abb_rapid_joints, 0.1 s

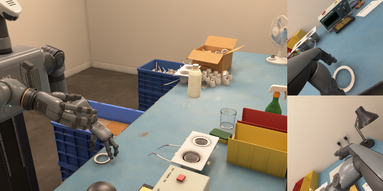R joints 22 50 6 129 -129 65 -79, 548 -122 403, 47 83 -31, 85 -51 -9, 96, tips 17 -13 122, 29 106 124, 6 107 125, -18 107 121. L joints -15 18 -39 132 -19 -82 39, 405 121 39, 0 1 -100, -100 -4 0, 93, tips 17 9 123, 28 -98 126, 6 -103 125, -13 -40 67. Torso joints 605. Camera 1068 -691 770, -44 80 -41, 88 48 -2
T_ROB_R: MoveAbsJ [21.7,50.5,5.9,128.7,-129.0,65.2,-78.9], vmax, fine, tool0;
T_ROB_R: g_MoveTo 96.0;
T_ROB_R: Set_thumb [16.8,-12.7,121.9];
T_ROB_R: Set_index [29.1,105.9,123.5];
T_ROB_R: Set_middle [5.6,107.0,124.6];
T_ROB_R: Set_ring [-18.0,106.8,121.1];
T_ROB_L: MoveAbsJ [-14.5,17.9,-39.0,132.5,-19.0,-81.8,39.1], vmax, fine, tool0;
T_ROB_L: g_MoveTo 93.1;
T_ROB_L: Set_thumb [16.9,9.2,122.9];
T_ROB_L: Set_index [28.2,-97.9,126.0];
T_ROB_L: Set_middle [5.6,-102.9,124.6];
T_ROB_L: Set_ring [-13.1,-40.5,67.1];
Set_torso [604.6];

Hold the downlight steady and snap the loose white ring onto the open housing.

T_ROB_L: MoveAbsJ [-14.8,17.9,-39.2,132.0,-19.3,-80.9,39.5], vmax, fine, tool0;
T_ROB_L: g_MoveTo 93.0;
T_ROB_L: Set_thumb [16.9,9.2,122.6];
T_ROB_L: Set_index [28.9,-101.5,124.7];
T_ROB_L: Set_middle [5.6,-102.5,124.1];
T_ROB_L: Set_ring [-13.1,-40.5,67.2];
